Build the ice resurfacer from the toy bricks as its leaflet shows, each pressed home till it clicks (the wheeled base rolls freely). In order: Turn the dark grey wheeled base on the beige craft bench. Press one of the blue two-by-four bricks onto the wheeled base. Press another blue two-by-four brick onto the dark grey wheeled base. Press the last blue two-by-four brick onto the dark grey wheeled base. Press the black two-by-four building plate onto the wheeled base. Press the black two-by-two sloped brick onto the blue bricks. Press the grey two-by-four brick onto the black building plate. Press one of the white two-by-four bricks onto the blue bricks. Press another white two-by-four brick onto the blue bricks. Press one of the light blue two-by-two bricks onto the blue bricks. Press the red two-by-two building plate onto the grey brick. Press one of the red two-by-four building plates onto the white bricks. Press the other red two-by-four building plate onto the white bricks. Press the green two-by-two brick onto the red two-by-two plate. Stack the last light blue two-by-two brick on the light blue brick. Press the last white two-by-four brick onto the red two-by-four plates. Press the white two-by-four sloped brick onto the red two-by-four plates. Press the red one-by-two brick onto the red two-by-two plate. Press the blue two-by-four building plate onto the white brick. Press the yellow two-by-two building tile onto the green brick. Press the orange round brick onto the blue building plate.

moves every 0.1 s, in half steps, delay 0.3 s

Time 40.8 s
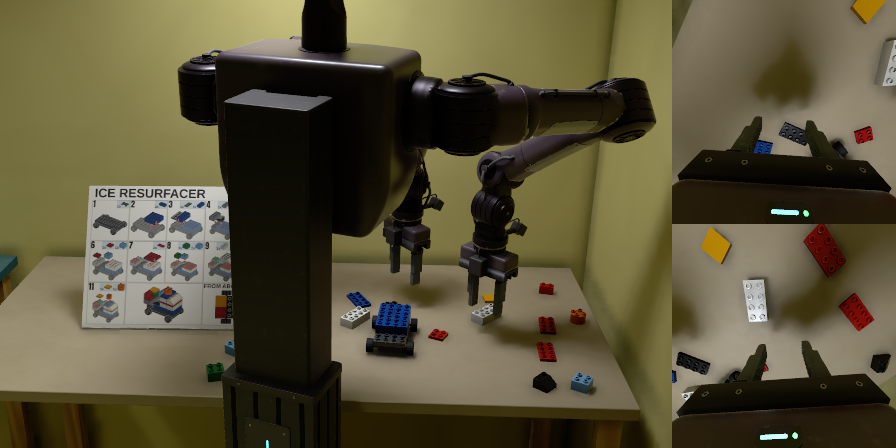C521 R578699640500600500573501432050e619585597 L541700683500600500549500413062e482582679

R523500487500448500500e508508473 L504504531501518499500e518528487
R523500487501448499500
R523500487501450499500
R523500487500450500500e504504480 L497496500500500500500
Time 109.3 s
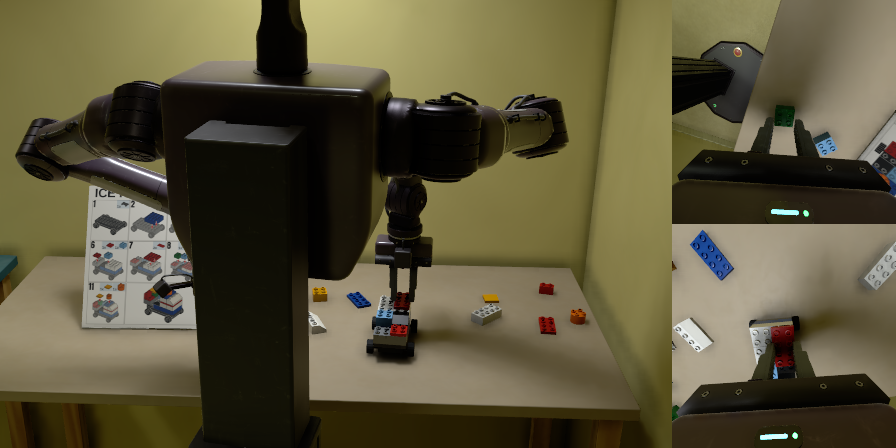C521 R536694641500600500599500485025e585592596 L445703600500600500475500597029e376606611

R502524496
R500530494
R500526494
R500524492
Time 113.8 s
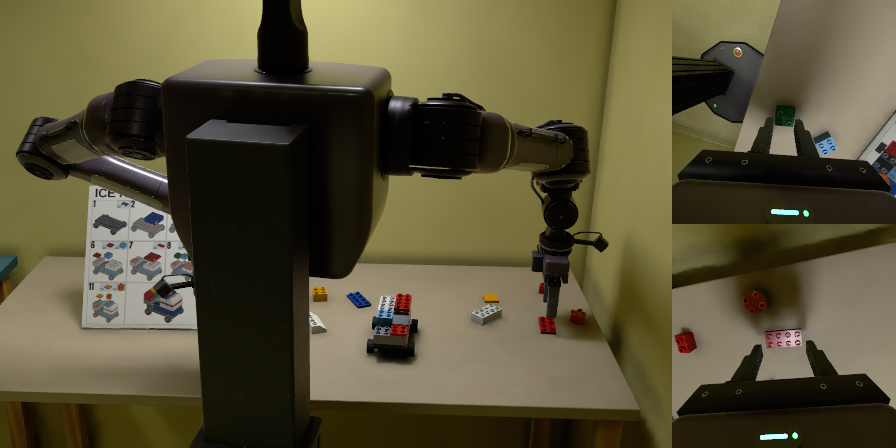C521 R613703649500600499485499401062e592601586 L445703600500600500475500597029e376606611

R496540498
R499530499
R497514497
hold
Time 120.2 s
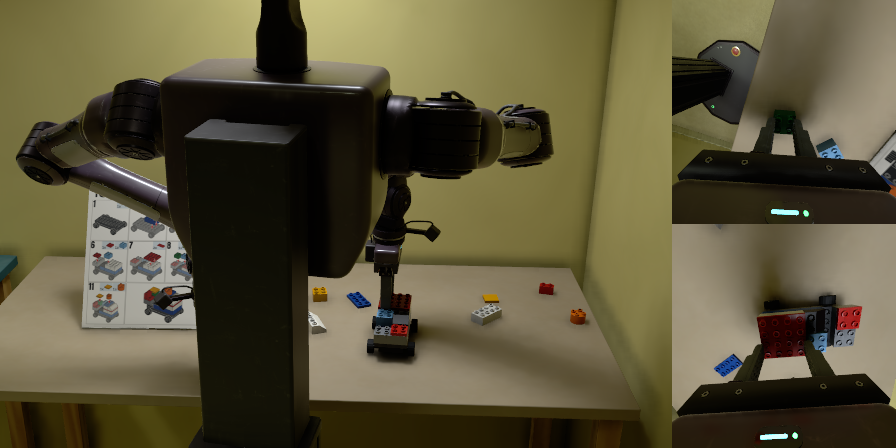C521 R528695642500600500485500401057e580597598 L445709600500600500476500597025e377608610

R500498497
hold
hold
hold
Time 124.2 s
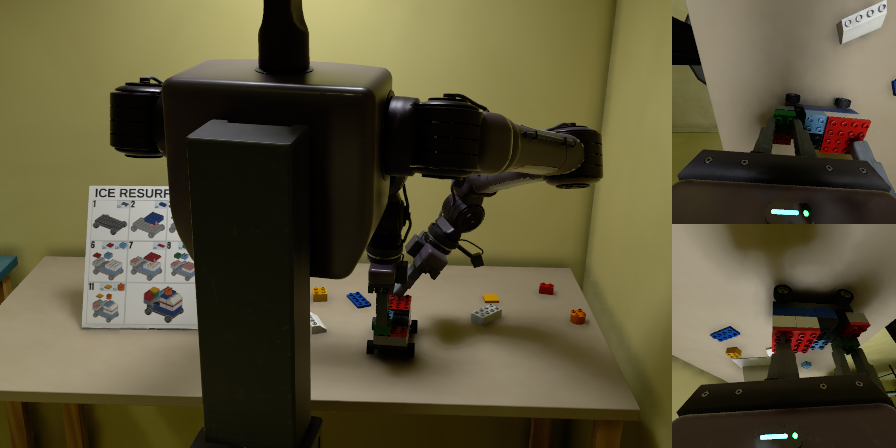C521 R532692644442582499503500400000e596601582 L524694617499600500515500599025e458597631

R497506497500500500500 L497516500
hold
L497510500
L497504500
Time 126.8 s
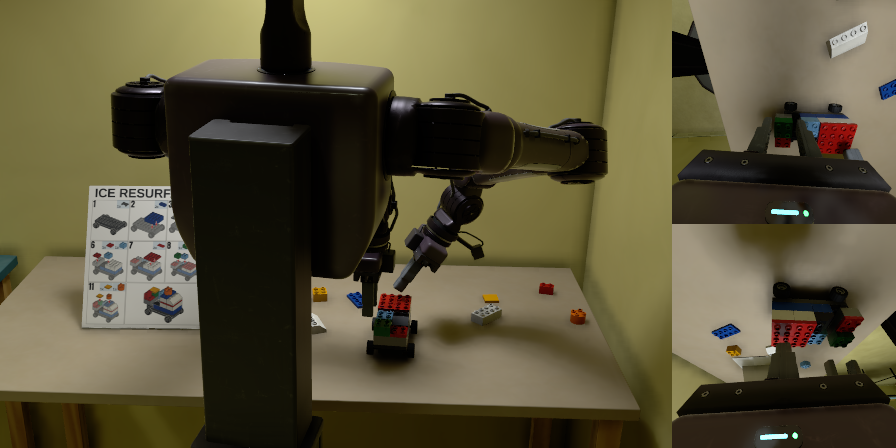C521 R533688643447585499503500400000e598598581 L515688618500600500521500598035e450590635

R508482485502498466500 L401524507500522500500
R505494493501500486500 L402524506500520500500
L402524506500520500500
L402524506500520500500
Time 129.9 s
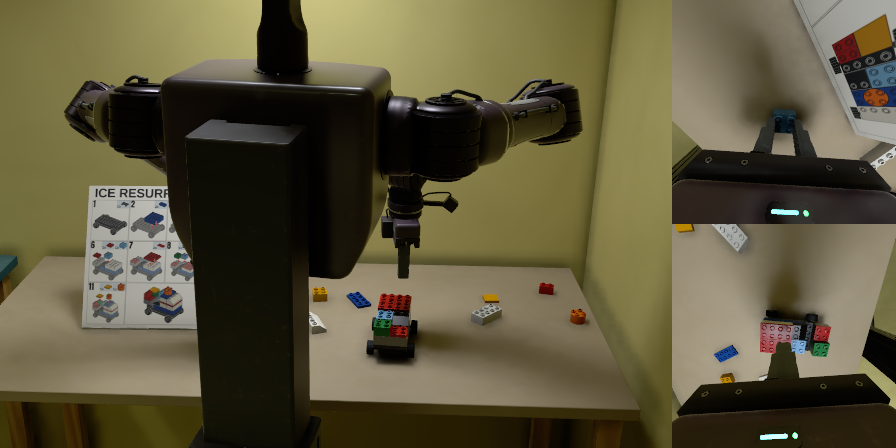C521 R535679636500600500502500400000e589586593 L453709623500600500563500578025e394594629

R562540476500466500500 L597470452499478501500e595514533
R560540477500466500500 L597472452500476500500e599512526
R559538479500468500500 L594472455500476500500
R556538478500468500500 L594472455500476500500
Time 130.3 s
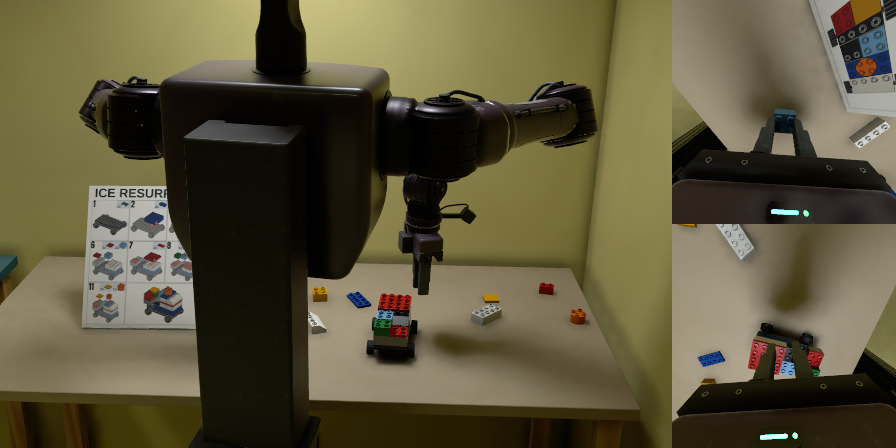C521 R545686632500600500523500403029e595586587 L464701618500600500555500584025e402594632

R556538478500466500500 L594472455500476500500e610500505
R556538478500466500500 L594472455501476499500e616480500
R550534481500470500500 L594470455501476499500e618468490
R540526485501478499500 L591472455499478499500e608464482
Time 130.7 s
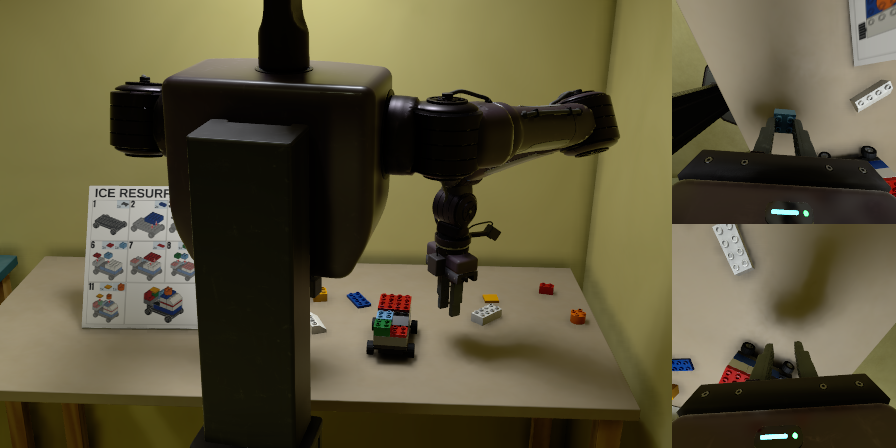C521 R559695628499600500547500412029e600587580 L486695608500600499539501592025e425598637

R520512490501488499500 L574478462499482499500e590466477
L552482471500486500500
L526488484
L506496495499498499500
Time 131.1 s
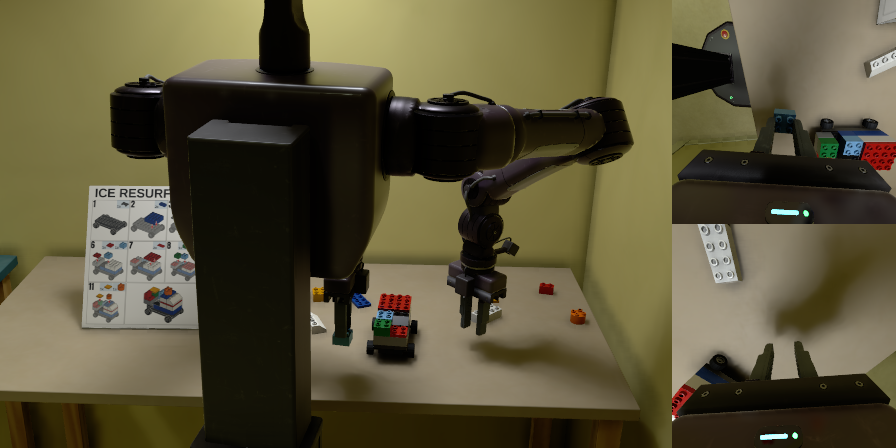C521 R570703624499600500565500424029e603588575 L507689598500600500522500598025e450591635

hold
hold
hold
hold
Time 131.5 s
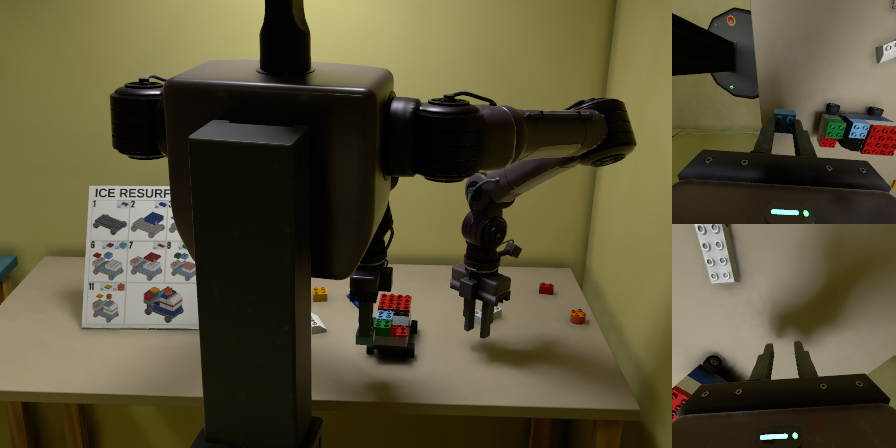C521 R571703624500600500567500426029e603588575 L515687594500600500515501599025e459589632

hold
R496498498
hold
hold
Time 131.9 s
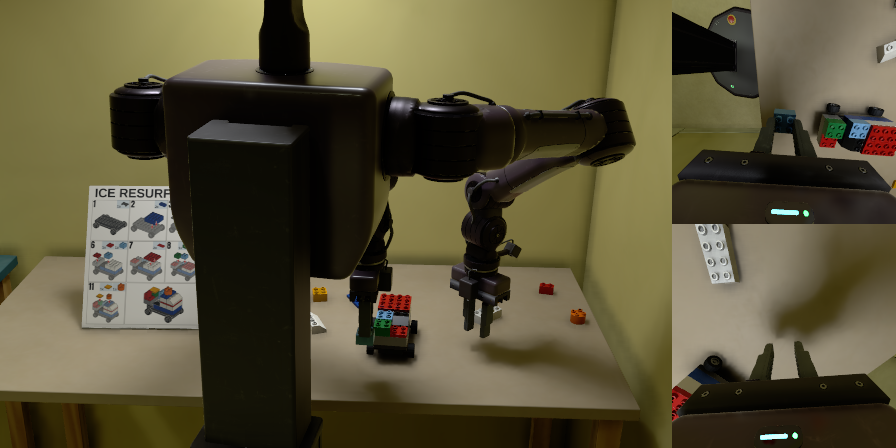C521 R571703624500600500567500425029e603588575 L515687594500600499515501599025e458589632

hold
B502500500
B510499500
B520498500
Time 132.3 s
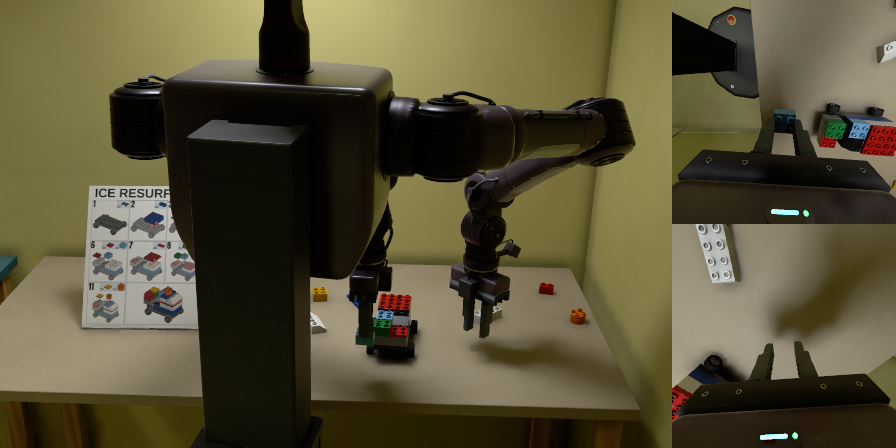C521 R571703624500600500567500425029e603588575 L515687594500600499515501599025e458589632

B530497500
B537497500
B541496499
B542496499
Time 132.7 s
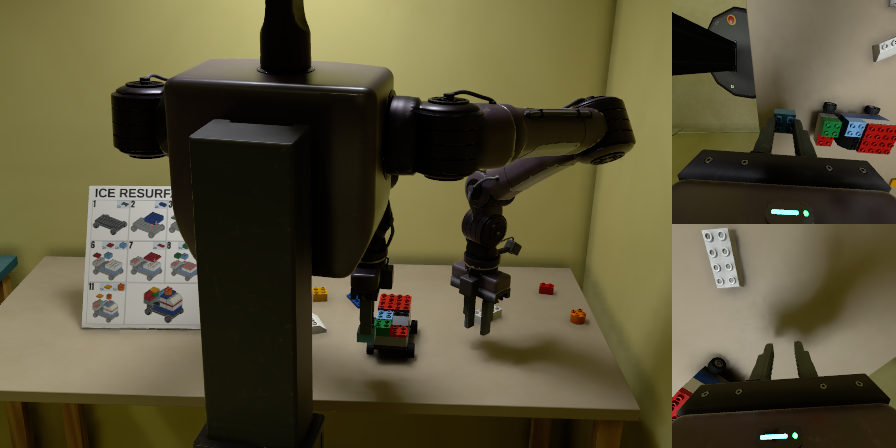C521 R571703626500600500567500425029e605588579 L516686596500600500515500599025e460589636

B540496500
B536496500
B528497500
B519498500
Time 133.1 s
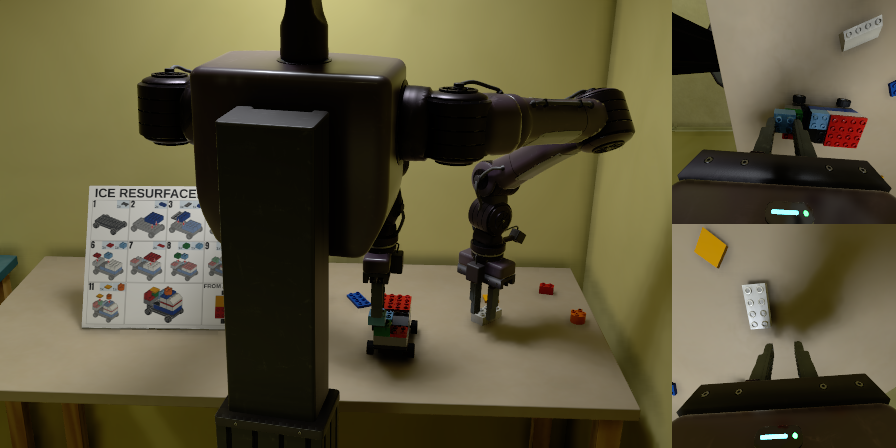C521 R578704645500600500566500425029e610588595 L522687616500600499515501599025e465589653

B509499500
hold
hold
hold
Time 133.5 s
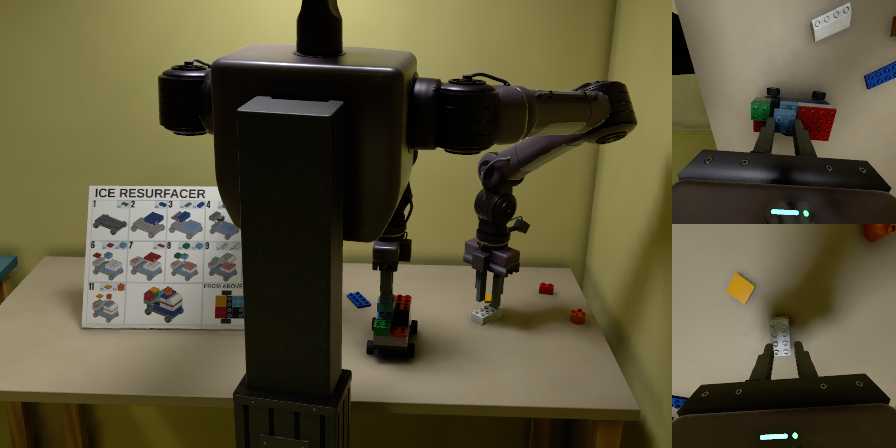C521 R582704657500600500566500425029e615588607 L526687627500600499515501599025e470589665

hold
hold
hold
hold
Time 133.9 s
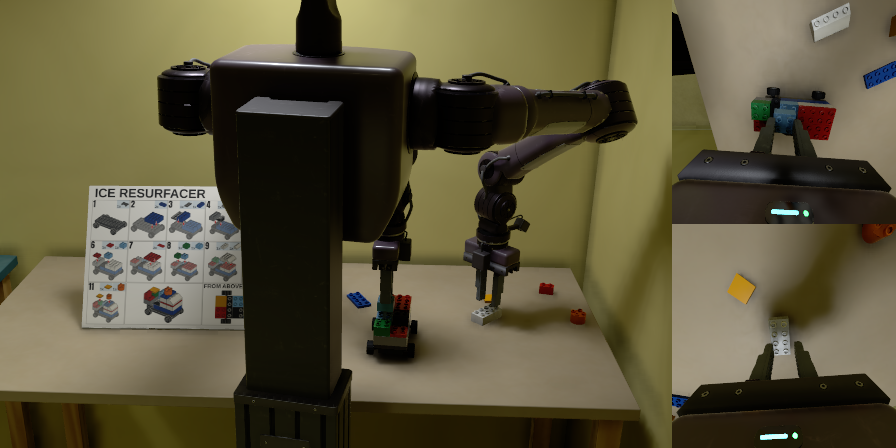C521 R582703657500600500566500425029e615588608 L526687627500600500516500599025e470589665

hold
L496498498
L493498501503498500500
hold
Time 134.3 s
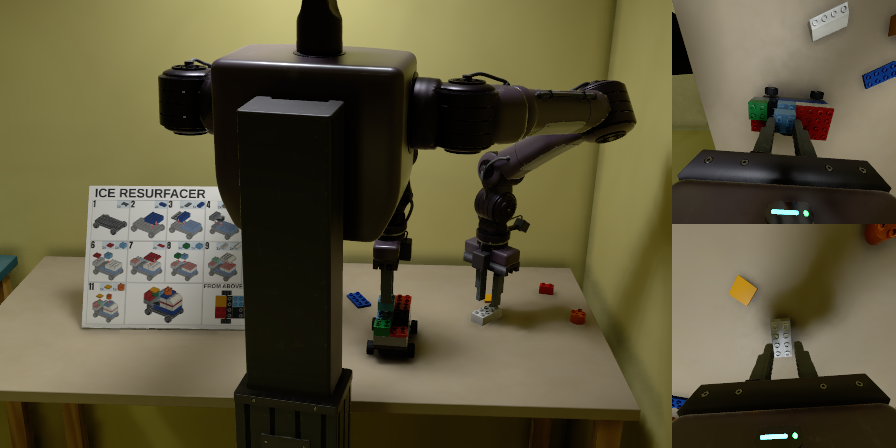C521 R582704657500600500567500425029e615588608 L527687628500600499515501599025e470589665

hold
hold
hold
hold
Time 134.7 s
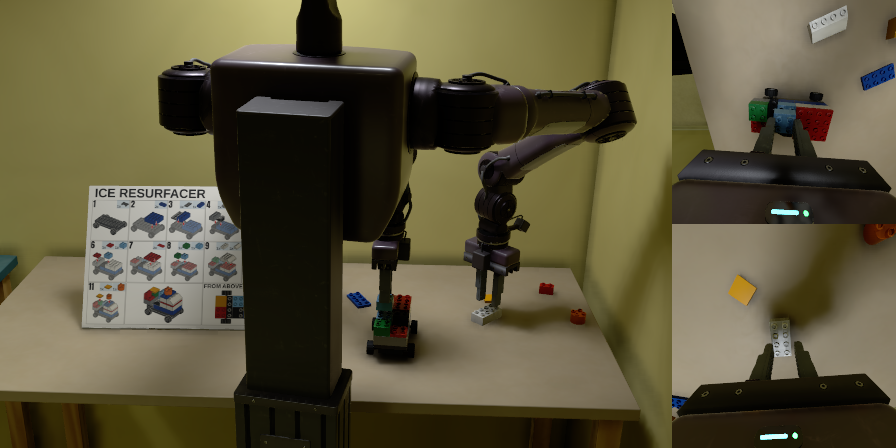C521 R582703657500600500566500425029e615588608 L526687628500600500515500599025e470589666

R497512503500502500500 L497508500
R498524507 L496518501
R498526504 L496518501
R497520503501500499471 L499510501
R497510500
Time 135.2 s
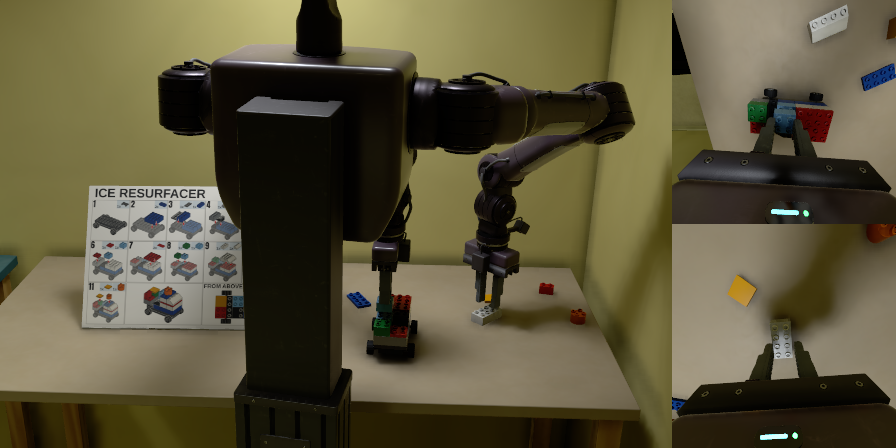C521 R582705658500600500566500425029e614589609 L526687628500600500515500599025e470590665

R499500499 L497500500
L497500500
L500502500
L501502499
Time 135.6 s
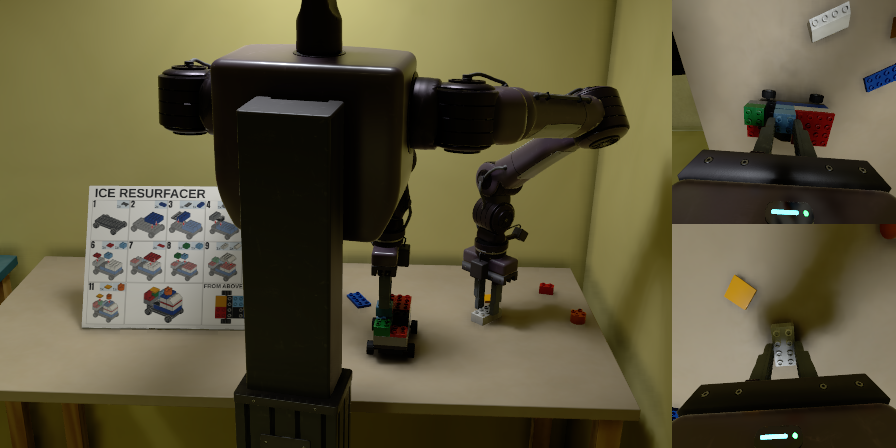C521 R582709659500600500566500425025e613591610 L526690629500600500515500599025e470591665

L503502497
L500506497
L497512497499500499500
L497516497
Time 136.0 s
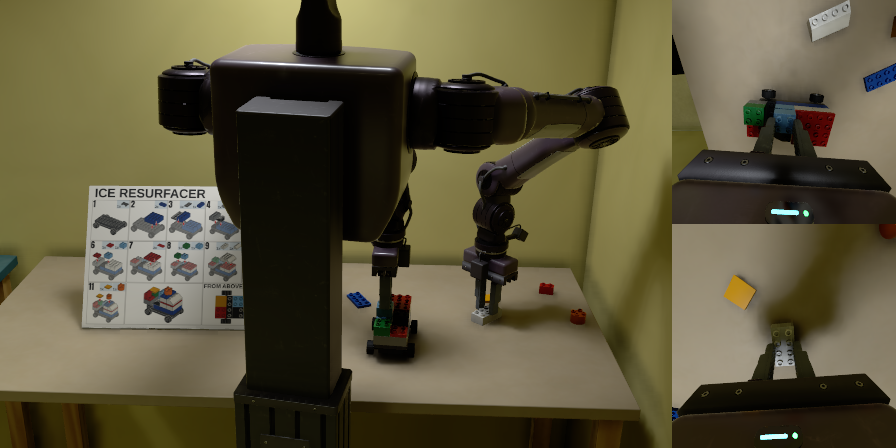C521 R582709658500600500566500425025e613591610 L526691629500600500515500599025e470591665

L497516497
L497516497
L497514500
L497508500
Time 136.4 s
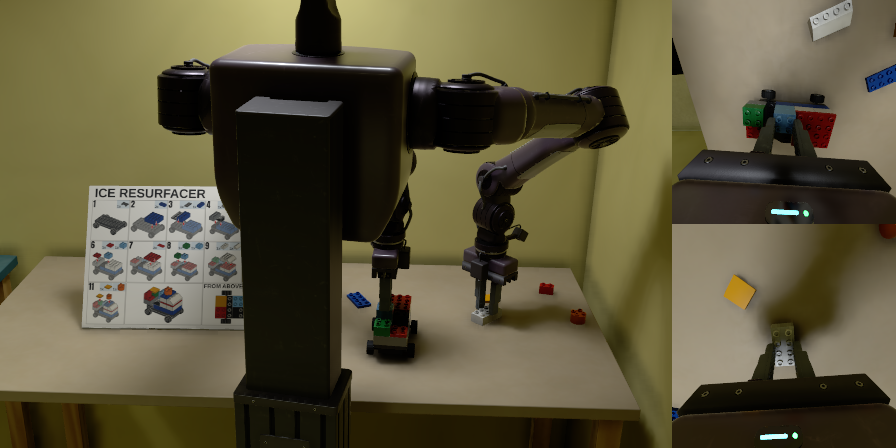C521 R582709658500600500566500425025e613591610 L526692629500600500515500599025e470592665

L497502500
L497500497
hold
hold
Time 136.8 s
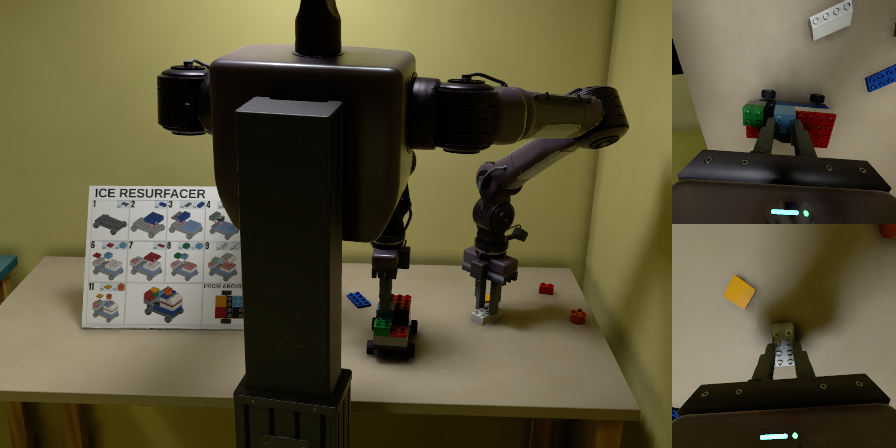C521 R582709658500600500566500425025e613592610 L526692629500600500515500599025e470592665

hold
hold
hold
hold
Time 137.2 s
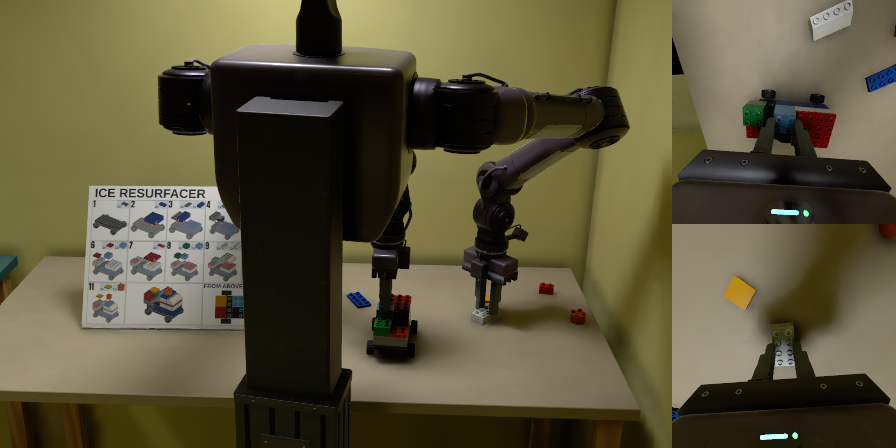C521 R582709659500600500566500425025e613592610 L526692629500600500515500599025e470592665

R497500500
hold
hold
hold
L497498500500500500510
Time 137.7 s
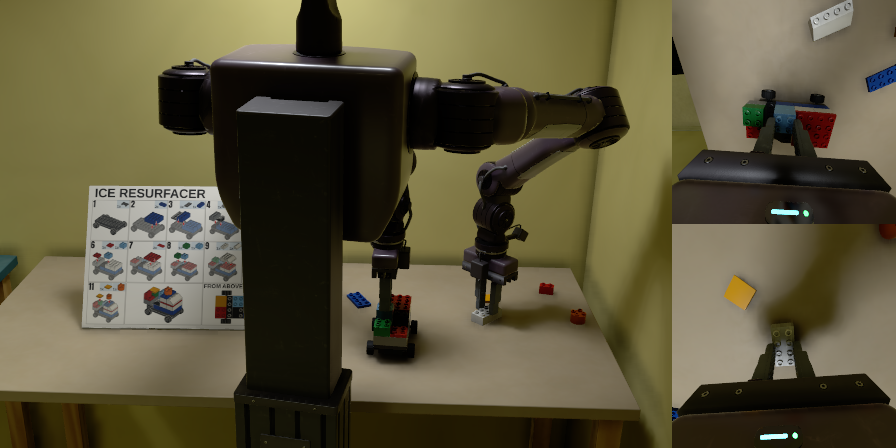C521 R582709659500600500566500425025e613591610 L526692629500600500515500599025e470592665

hold
hold
hold
hold
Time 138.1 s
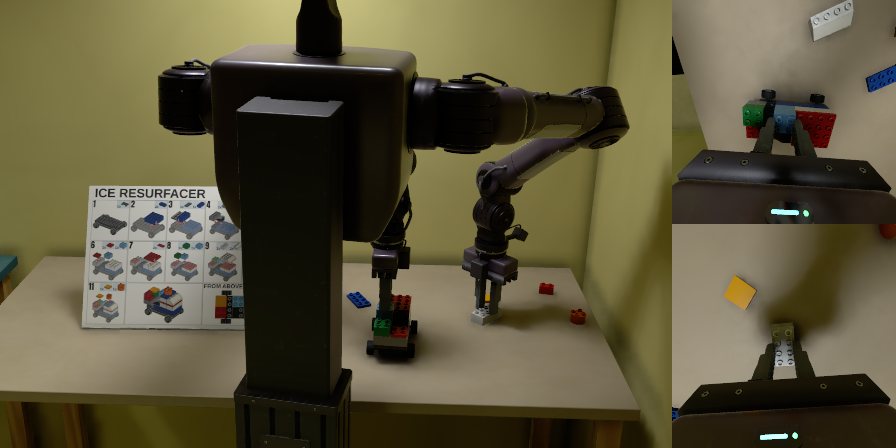C521 R582709659500600500566500425025e613592611 L526692629500600500515500599025e470592665

L499494499
L496472501
R497494497 L490454504500506500540
R493470495 L478466509500538500540
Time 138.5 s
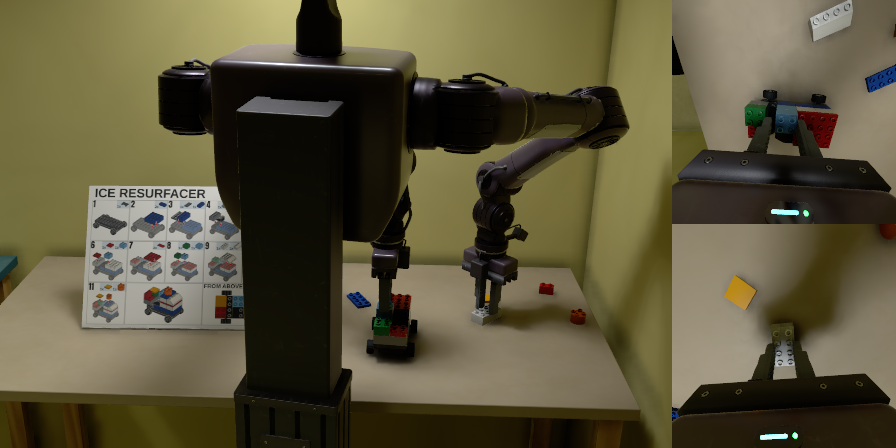C521 R582709659500600500566500425025e613592611 L526691629500600500515500599035e470592665

R483444494500504500500 L470490514500570500534e478464512
R451438479500522500500 L462510518500586500500e475468512
R418442464500542500500 L457520521500590500500e474476510
R397450456500552500500 L454524523500592500500e476478509
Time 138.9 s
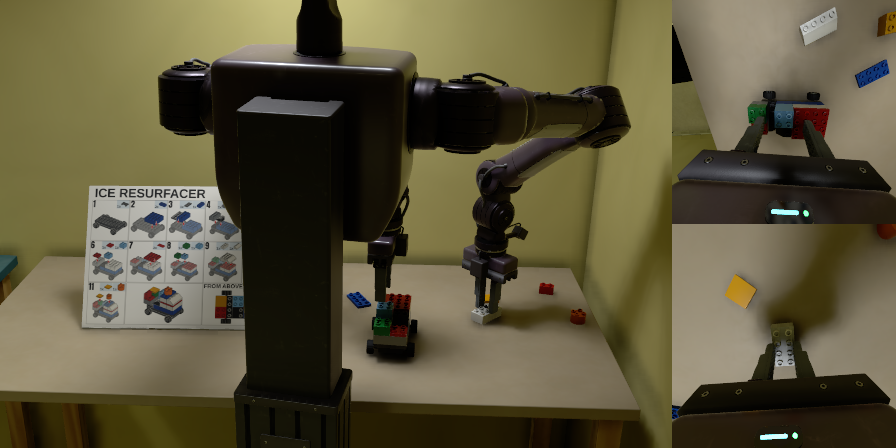C521 R582707658500600500566500425025e614590610 L524685630500600500527500596063e467587667

R390454454500552500500 L454524523500592500500e478476506
R390456451497552500500 L456524524499592499500e480476505
R390456451499554501500 L456524524499592499500e481478503
R392458453500554500500e452496563 L455524522500592500500e478484506
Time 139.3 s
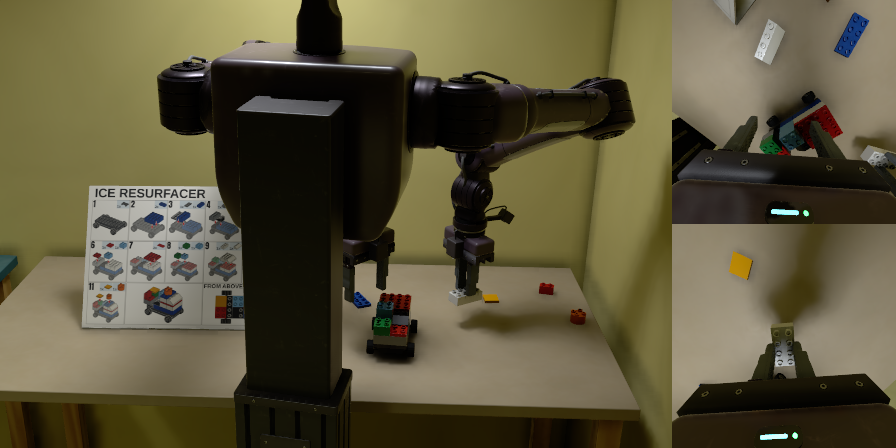C521 R566694652500600501543501410025e614588609 L515688635500600500581500558075e462581669

R397462456500550500500e434470576 L455524522501592499500e463506510
R424486467500538500500e439470564 L456524524501592499500e440532514
R454510480499524501500e460496534 L455524522500592500500e440536509
R479514489499510501500 L456524524500592500500
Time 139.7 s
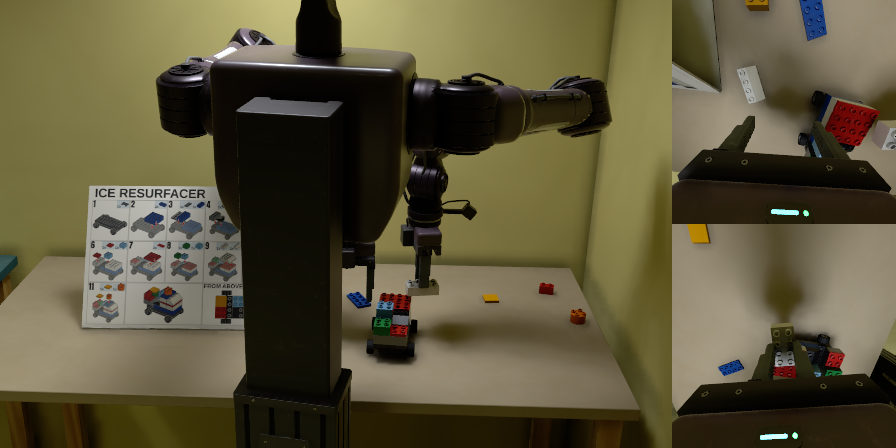C521 R542684642500600501505501400025e607588620 L506694640500600499600500491083e457577670

Re496506501 L459522521500590500500e443528503
L467518517500578500500e435544500
L470518514500562500500e455528498
L483508508500536500500e479514498
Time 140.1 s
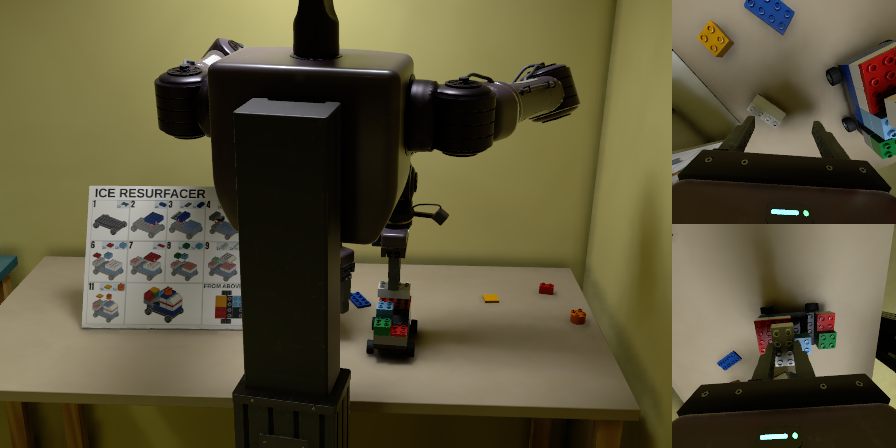C521 R530684637500600500486500401025e597586629 L496700646500600500570500429083e447581672

R499498499
hold
hold
hold
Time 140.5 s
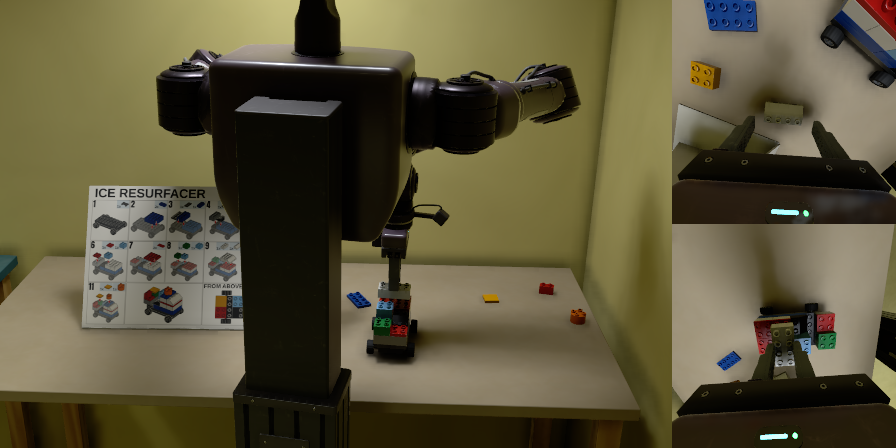C521 R531684637500600500486500401025e597586629 L490703649500600499532500405083e436588672

L499500499
R499504501 L499510499
R498510504500502500500 L500526500501500499500e490534495
R500514503 L500536500e493544493
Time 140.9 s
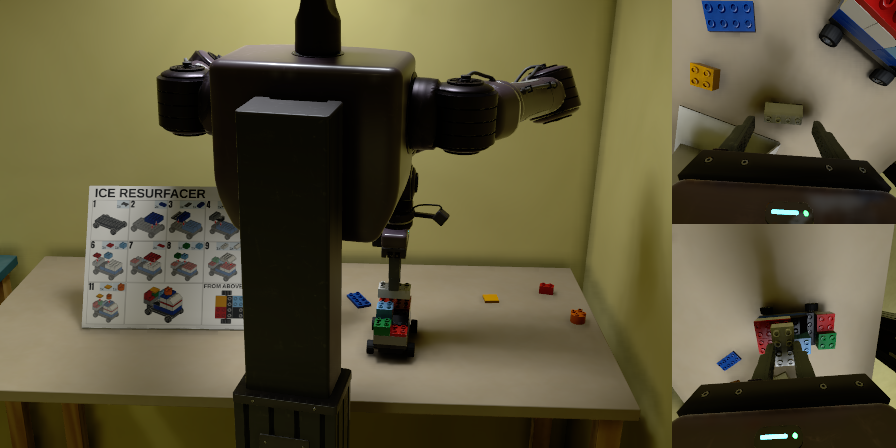C521 R531684637500600500486500401025e597586629 L490703649500600499531500405083e436588672

R499514499 L497538500e500534494
R497512494 L499528499500500500468
R497508494 L500512497
R499506496
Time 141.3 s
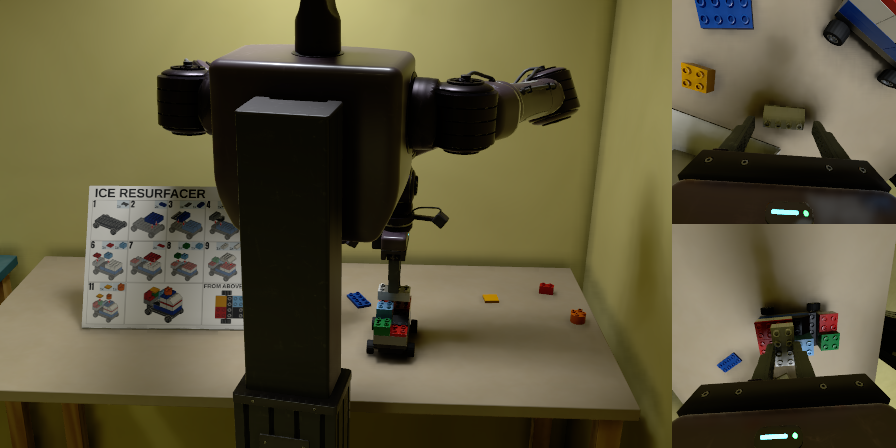C521 R531686637500600500485500401025e597587629 L490708650500600500531500405083e435593671

R500504497
R501502499
R504500499
R504506499
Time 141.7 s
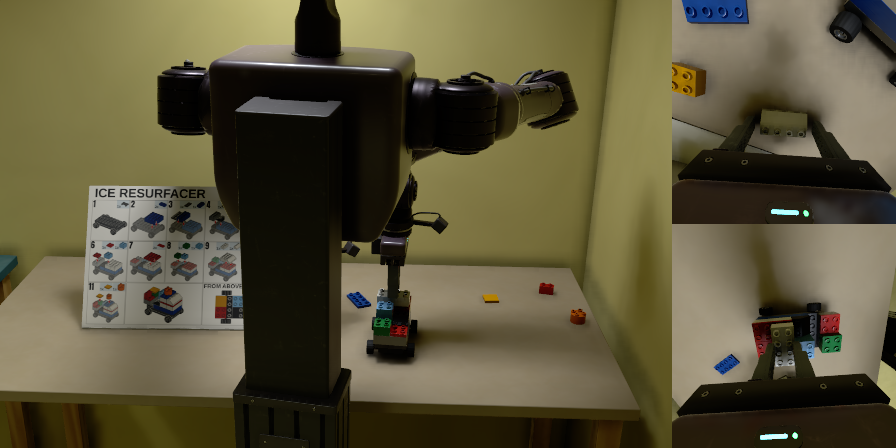C521 R530688637500600500485500401025e597588630 L490712649500600500531500405083e436596671

R500514500
R499520499
R497526497
R497526497
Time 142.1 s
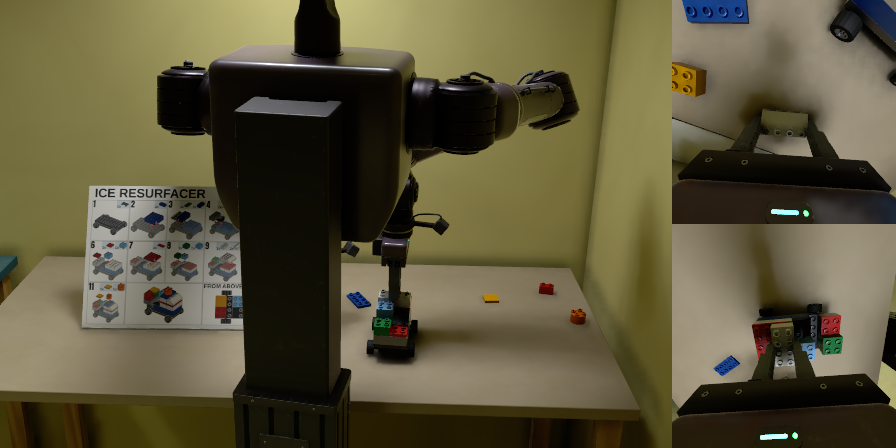C521 R531689637500600500485500401025e597589629 L490712649500600500531500405063e436596671

hold
R497518494 L499500501
R497506494
R497500497
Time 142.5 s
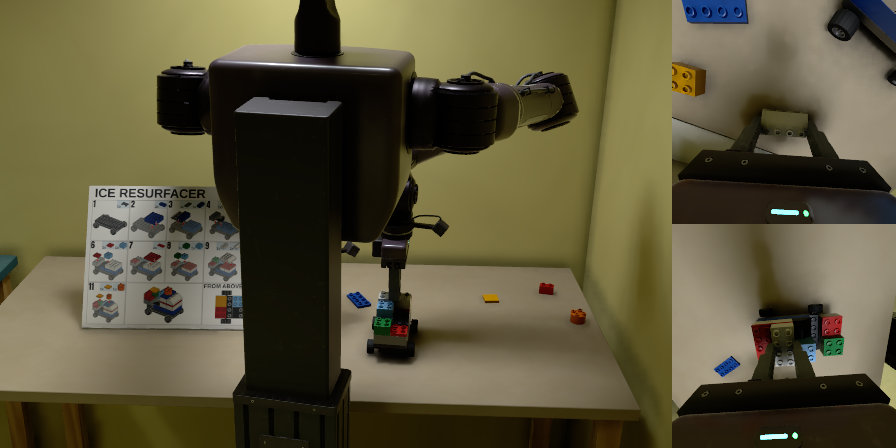C521 R531690637500600501485501401025e597589629 L490712649500600500531500405063e436596671

R497500497
hold
hold
hold
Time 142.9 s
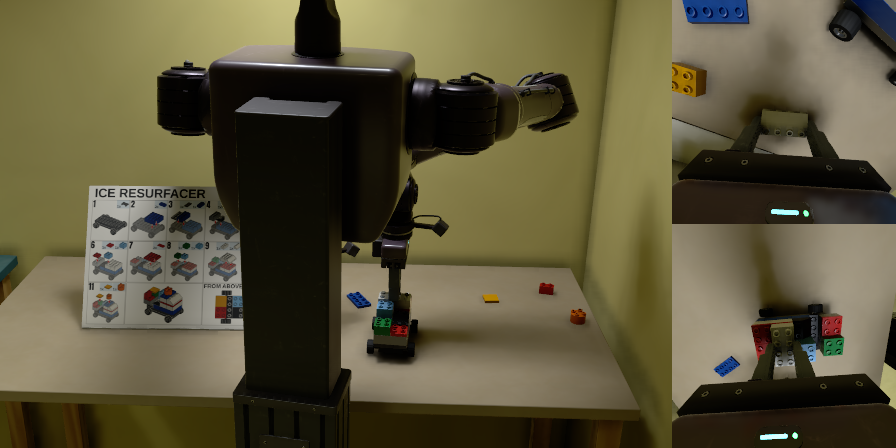C521 R531690637500600501485501401025e597589629 L490712649500600500531500405063e436596671

hold
hold
R497498497500500500510
hold
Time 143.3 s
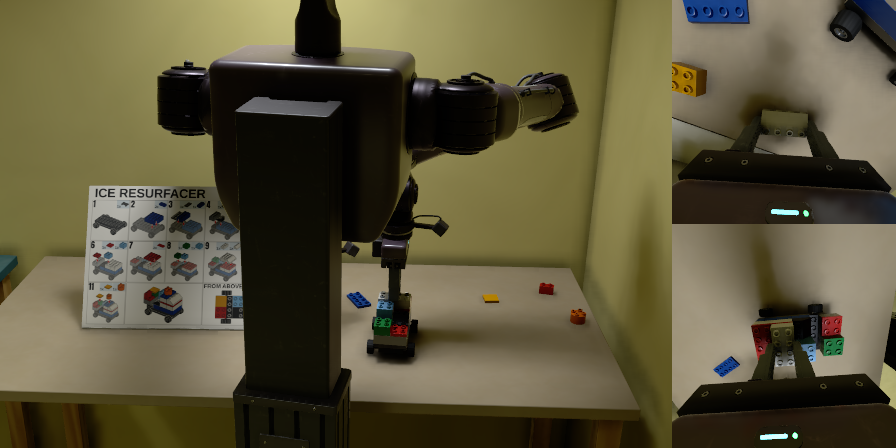C521 R531690637500600500485500401025e597589629 L490712650500600500531500405063e436596671

R499498499
hold
hold
R500494500 L501496499
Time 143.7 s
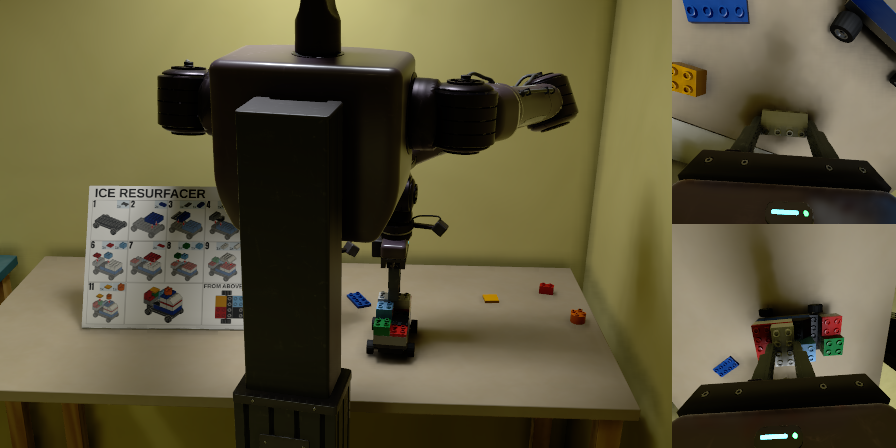C521 R531690637500600500485500401025e596589630 L490712650500600500531500405063e436596671

R501474499 L507478502500496500500
R508456503e513468494 L517458506500488500500
R536464521500502500500e531466477 L543450518500470500500
R565486535e544480460 L572450529501450501500
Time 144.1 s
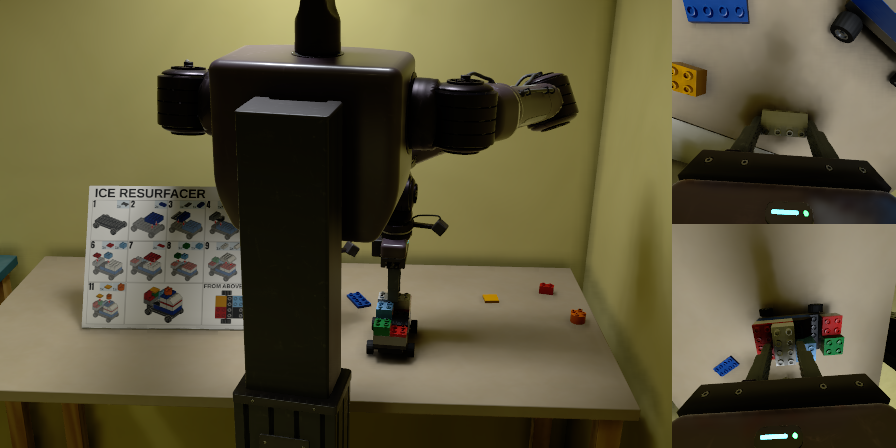C521 R531689637500600500485500401035e597589629 L490712650500600500531500405063e436596671

R582506545500504500500e547490454 L588448528501438501500
R587518548500504500500e536494459 L594446517500432500500
R586522549500504500500 L591446496500432500500
R583520549501504499500 L586446473500432500500
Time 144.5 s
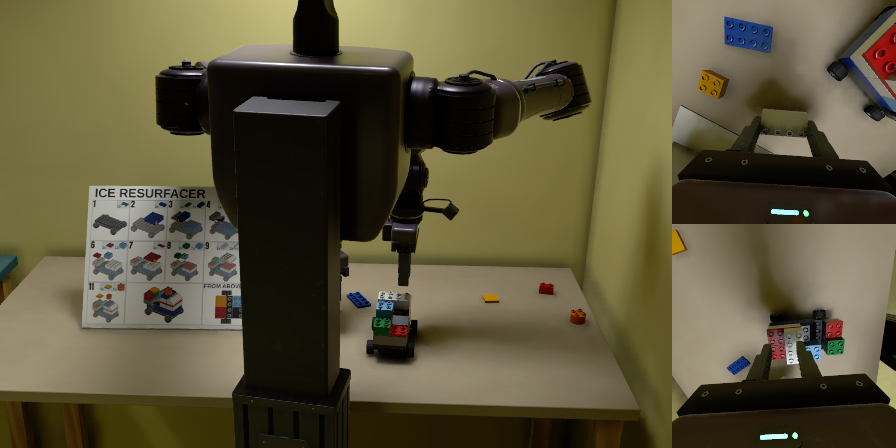C521 R538683642500600500484500401035e603583624 L499702654500600500552500415063e440593671

R583518546501504499500 L580448454500434500500e580478487
R583518546500504500500 L572454448500440500500e584458483
R583520549500504500500 L550480460501458499500e563476483
R583520549501504499500 L527506476501476499500
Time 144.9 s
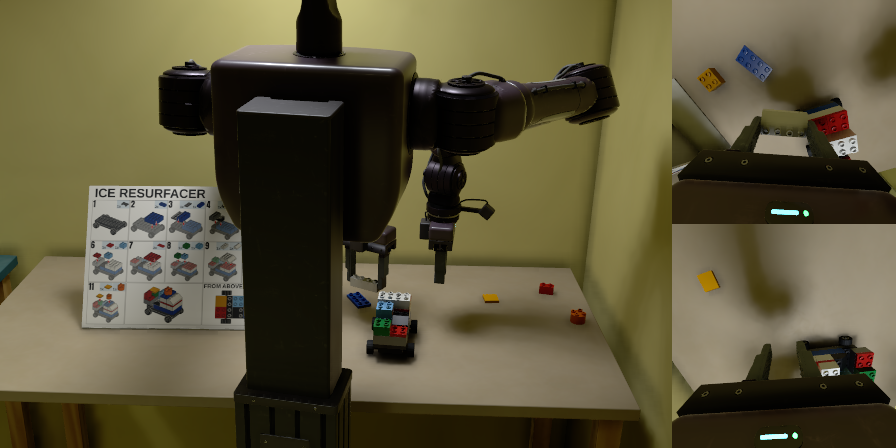C521 R558687653500600500481500402035e610583616 L520690654500600500588500452063e454593670

R580520549501504499500 L508510490500488500500
R578518550500504500500
R581520548500504500500
R584518548501504499500
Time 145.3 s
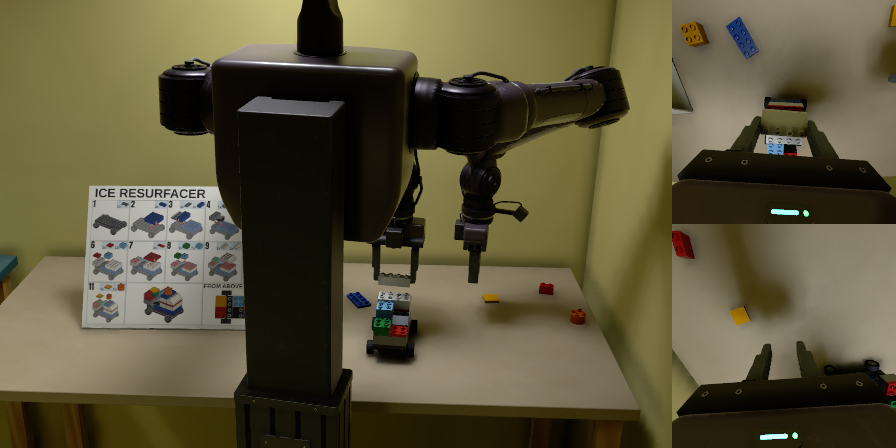C521 R577692664500600500478500402035e613583612 L532685645500600500599500483063e468589667

R584518548501504499500e476512533
R583520549501504499500
R581518550501504499500
R580518546501504499500
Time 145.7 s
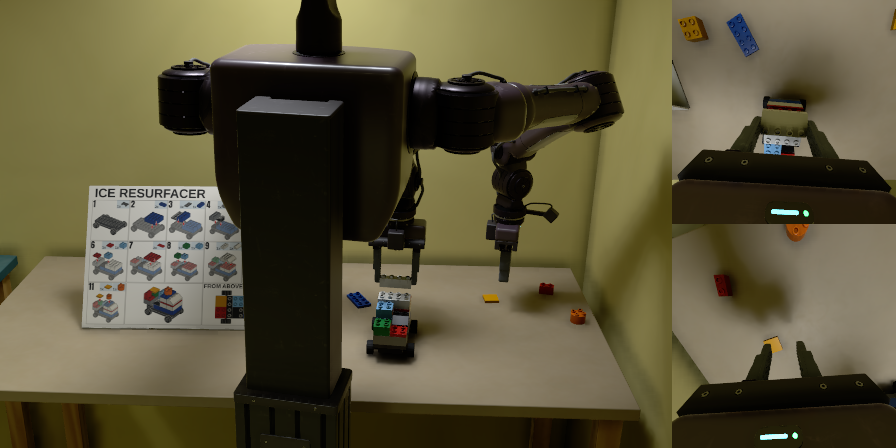C521 R593696674500600500475499403035e611586615 L532686645500600500599500485063e468589666

R566514540501504499500
R550510528
R525502512
R504498502501502499500
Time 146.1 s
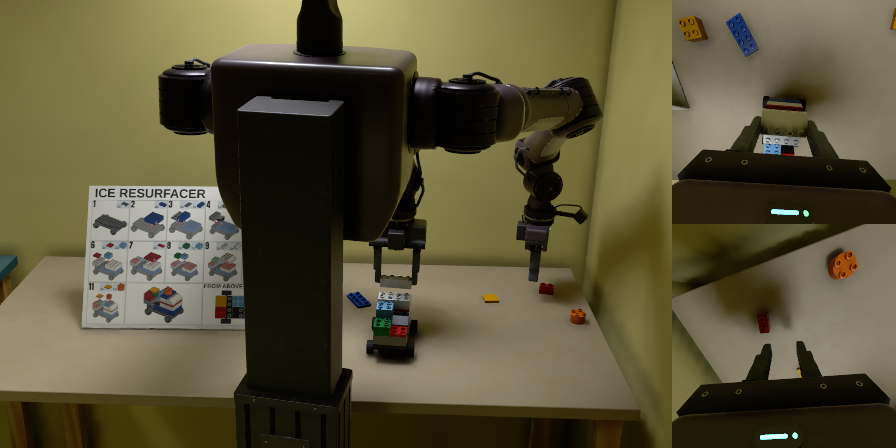C521 R614702686500600500472500404035e603591623 L532686645499600500599501485063e468589666

R499496496
hold
hold
hold
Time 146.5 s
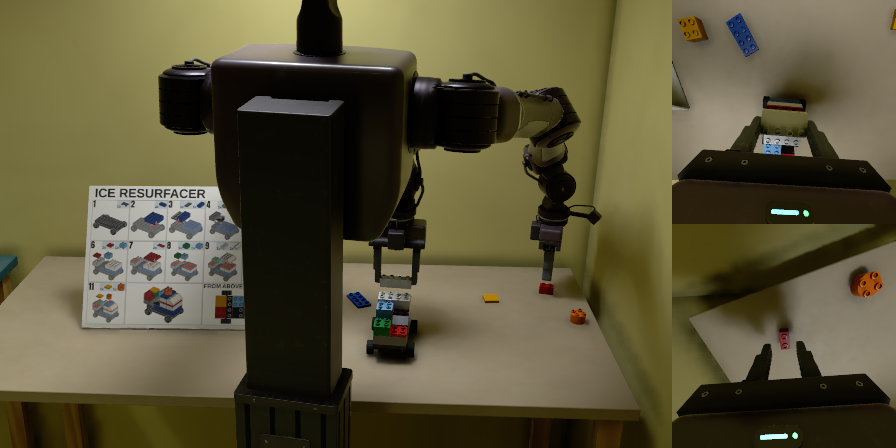C521 R621704691500600500471500404035e597596628 L532686645500600500599500485063e468589666

R495496494 L497498500
L497498500
hold
R496496496
hold
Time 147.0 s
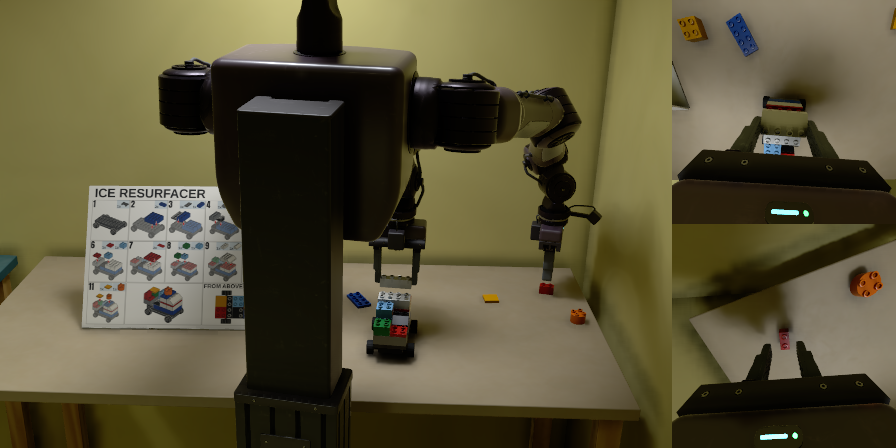C521 R621703690500600500471500404035e597596628 L532686645499600500599500485063e468589666

hold
R499514496 L496506496
R499532496 L495514494
R496538496 L496522493
R497532497500500500465 L497524494
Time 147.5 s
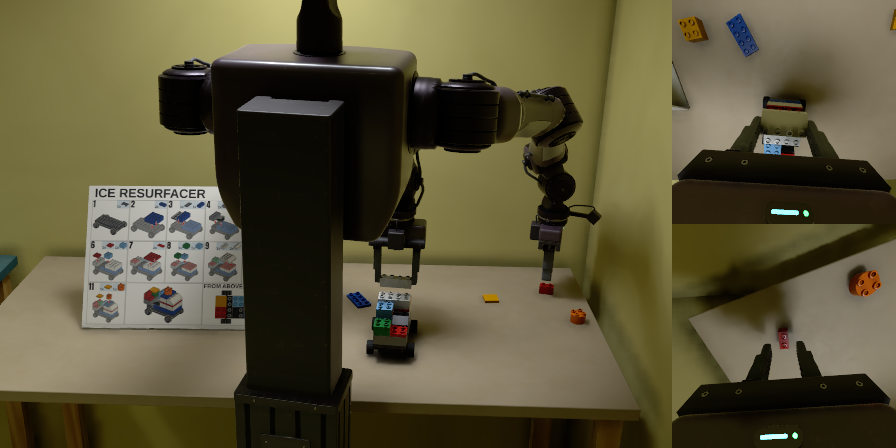C521 R621703690500600500470500404035e598596627 L532686645500600500599500485063e468589666

R497518497 L496518496
L496510496
R496496493 L497504497
L499502499
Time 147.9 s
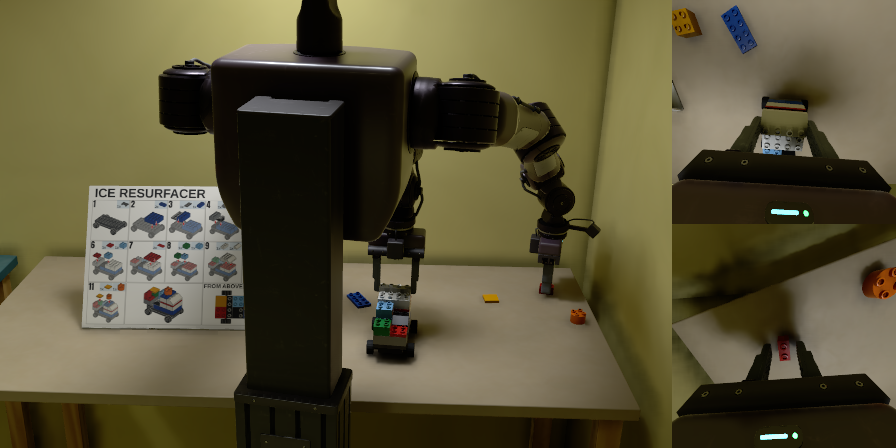C521 R621712690500600500471500404035e591603630 L532691644499600500599501485063e469592666

L501502499
L503504497
L500510500500502500500
R496496496 L497518500
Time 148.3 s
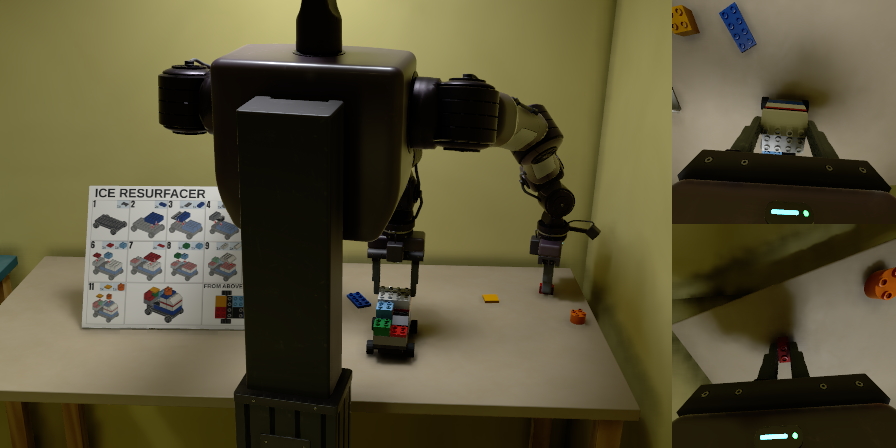C521 R622712690500600500470500404015e590605630 L532692644500600500599500485063e469592666

L496524498
L496528498
L496524501
L497516500500500500500
